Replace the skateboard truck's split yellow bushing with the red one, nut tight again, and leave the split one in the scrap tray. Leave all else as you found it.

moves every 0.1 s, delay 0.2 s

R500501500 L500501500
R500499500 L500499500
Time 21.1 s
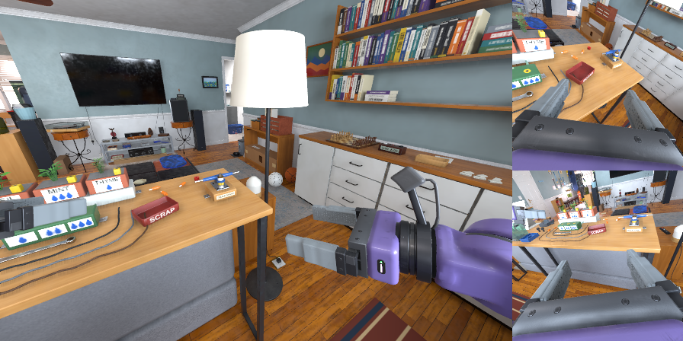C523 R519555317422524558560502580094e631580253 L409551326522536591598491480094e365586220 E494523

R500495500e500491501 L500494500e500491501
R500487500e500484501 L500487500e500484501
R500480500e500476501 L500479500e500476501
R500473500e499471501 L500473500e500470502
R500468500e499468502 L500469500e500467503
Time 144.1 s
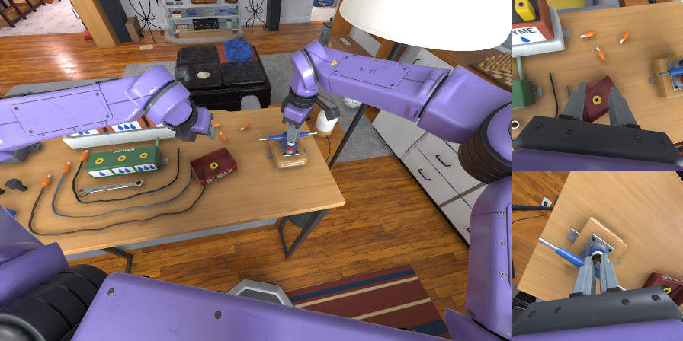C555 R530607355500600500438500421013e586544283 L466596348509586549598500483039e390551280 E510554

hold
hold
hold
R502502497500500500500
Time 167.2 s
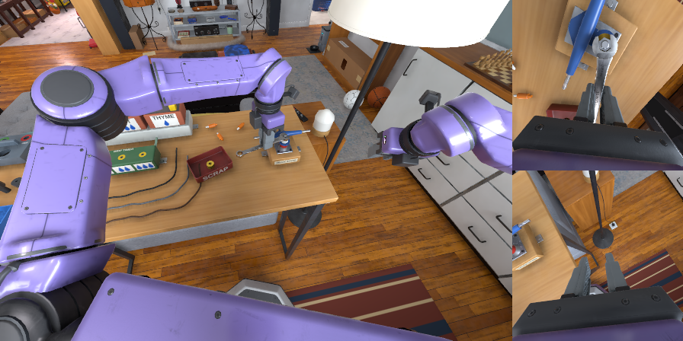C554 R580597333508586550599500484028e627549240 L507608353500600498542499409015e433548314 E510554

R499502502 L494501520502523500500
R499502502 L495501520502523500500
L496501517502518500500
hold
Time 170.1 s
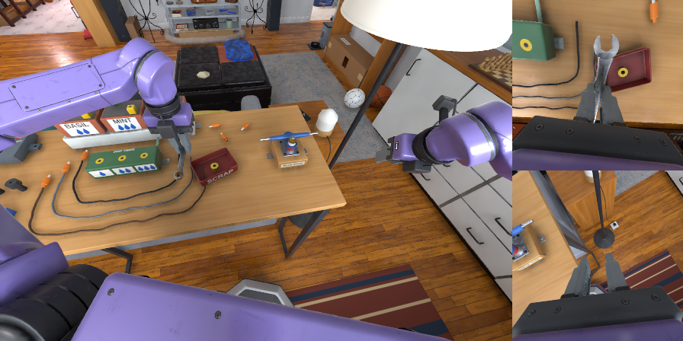C555 R586597327507587550599501484028e637554227 L450601336501600500599499514014e391550281 E510554

L436503485499449500500
L437502484499450500500
L438502483499450501500
L438502483499449501500
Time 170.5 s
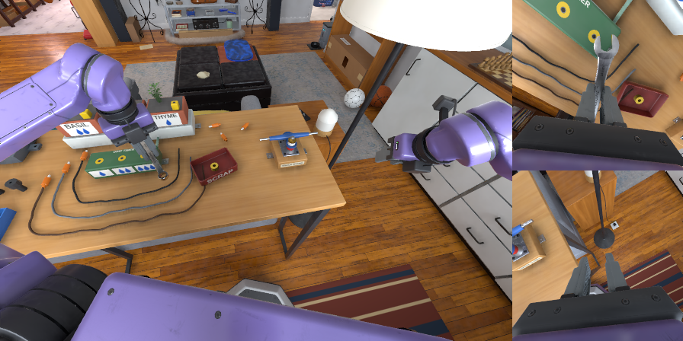C555 R586597327507587550599501485028e637554227 L428602331501600501574499567014e380562267 E510554

L437502483499449501500
L437504484499450500500
L442512484499454500500
L451524485499460501500
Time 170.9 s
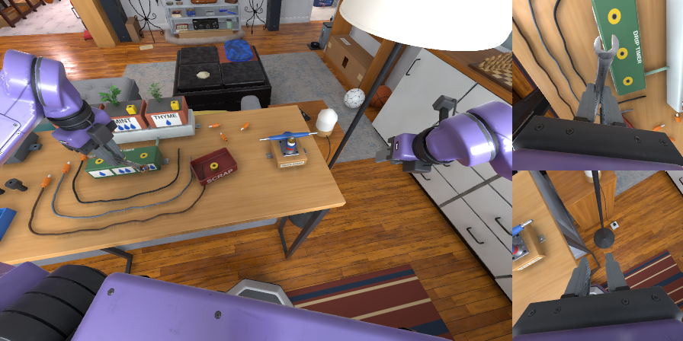C555 R586597327507587550599501484028e637554227 L407602327501600501525499597014e375578256 E510554

L467543488498473501500
L482557492e504528484
L493559495
L499550497500499500500
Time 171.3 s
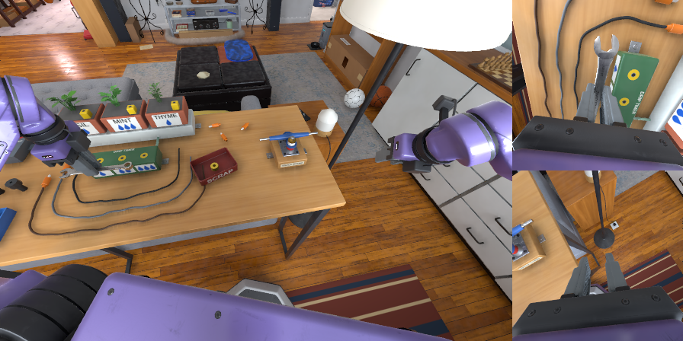C555 R586597327507587550599501484028e637554227 L392611324500600500483500599014e375589247 E510554

L501537497
L502525497
L502514497
hold
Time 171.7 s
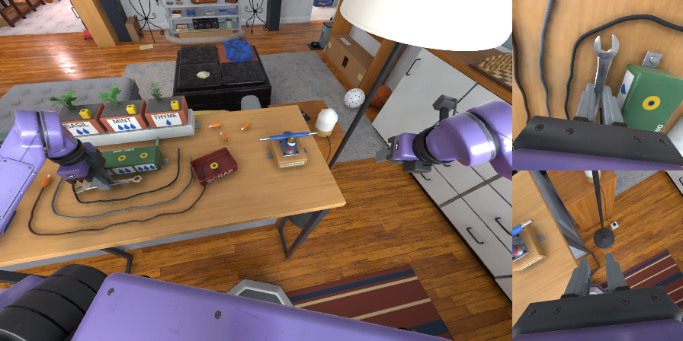C555 R586597327507587550599501484028e637554227 L390628323500600500481500598014e377597241 E510554

hold
hold
L502501497500500500516
hold
hold
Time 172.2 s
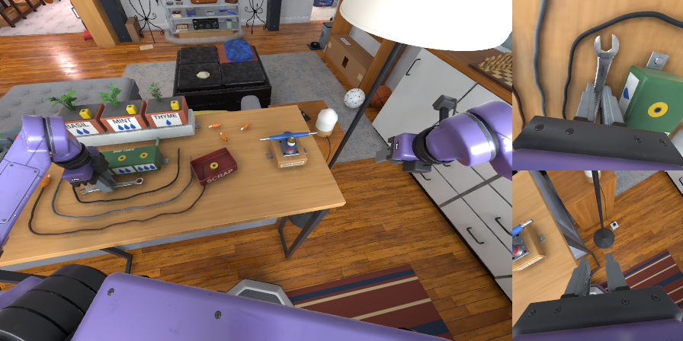C555 R586597327507587550599501484028e637554227 L390630323500600500481500598014e377599241 E510554

hold
R506500497 L502495497
L502483497
L501469497
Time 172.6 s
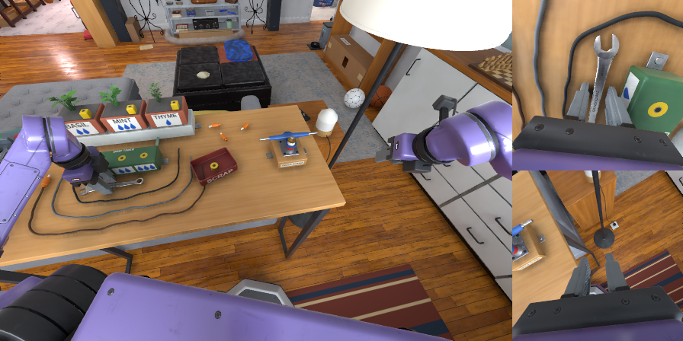C555 R586597327507587550599501484028e637554227 L390630323500600500480500598030e377599241 E510554

L501458498
L501453497
R505500497 L502451497
L505448498500501500500
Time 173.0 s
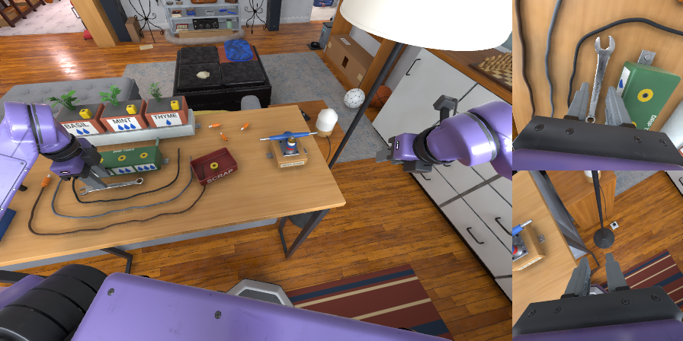C555 R586597327507587550599501484028e637554227 L390620323500600500480500598030e376595242 E510554

L511442500500502500500
L523448504502511500504
L536463510506526500500
L549482515510540501505
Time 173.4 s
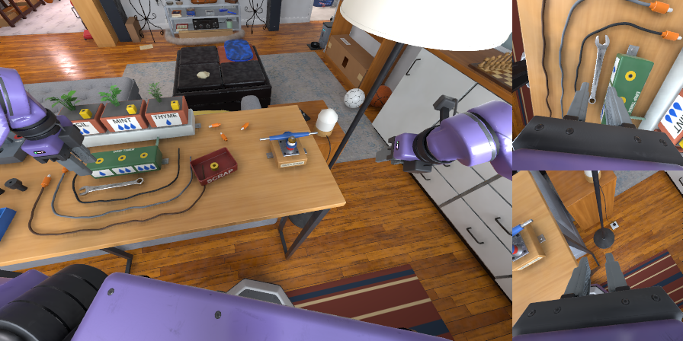C555 R586597327507587550599501484028e637554227 L392602324500600501482499598032e375586247 E510554

L559493518513547502500
L565499520514550503505
L569501521515550504500
L571502522515550506504
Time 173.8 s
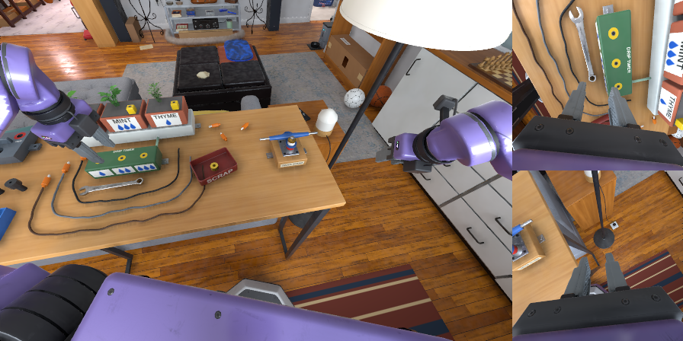C555 R586597327507587550599501484028e637554227 L408596329500599511525489596045e375579254 E510554

L571502522515549508500
L571502522516549510505
L571502522516548512500
L572501522516548513504
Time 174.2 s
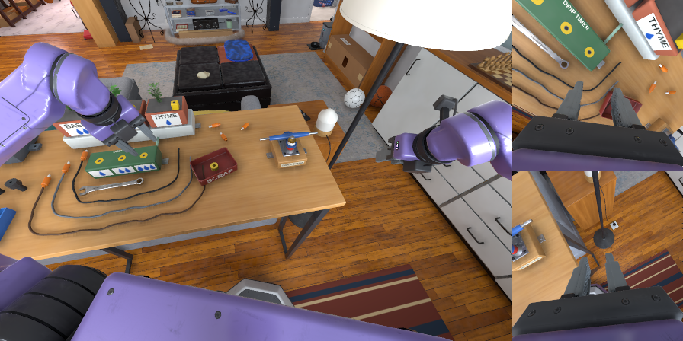C555 R586597327507587550599501484028e637554227 L430596337503596527574480564054e376570260 E510554

L571501522516547515500
L567501521516543515503
L558501517514536514500
L542501512510526510500
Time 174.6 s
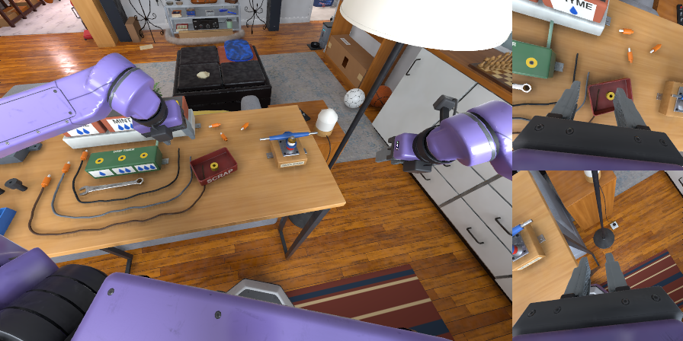C555 R586597327507587550599501484028e637554227 L452596344505591541598488513060e383555271 E510554

L525501506506515505500
hold
hold
hold
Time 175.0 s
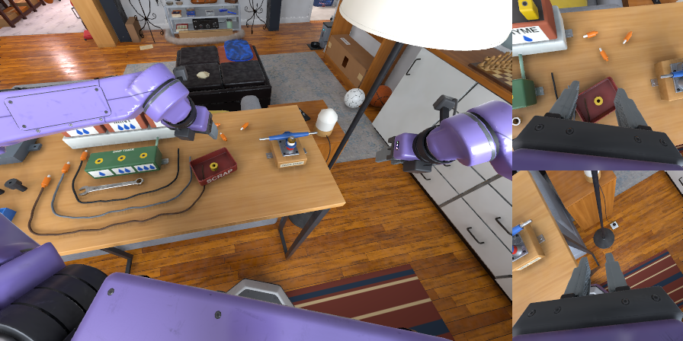C555 R586597327507587550599501484028e637554227 L465597348508587549599500484060e391547279 E510554

L503500499500500500500
hold
hold
hold
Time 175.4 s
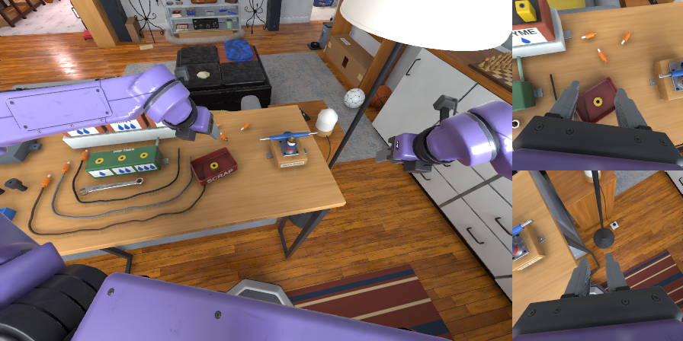C555 R586597327507587550599501484028e637554227 L465597349509587549599500483060e391547279 E510554

R505500497
hold
hold
hold
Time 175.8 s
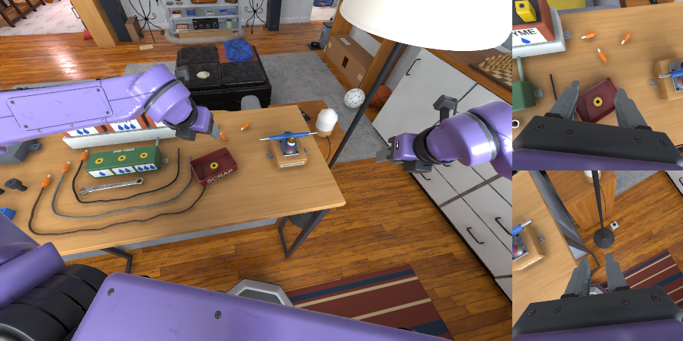C555 R586597327507587550599501484028e637554227 L465597349508587549599500483060e391547279 E510554

hold
hold
hold
hold
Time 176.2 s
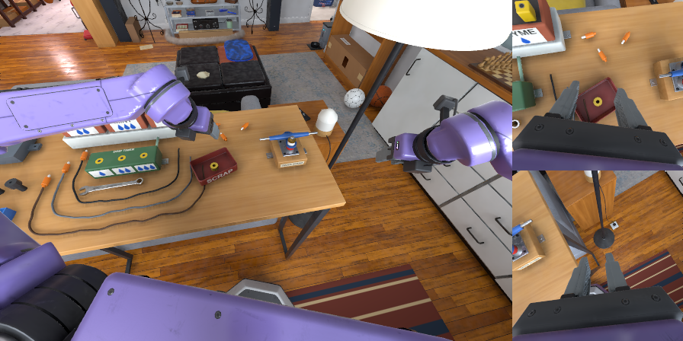C555 R586597327507587550599501484028e637554227 L465597349508587549599500483060e391547279 E510554

hold
hold
hold
hold
hold
hold
hold
hold
hold
hold
hold
hold
R506500497
done
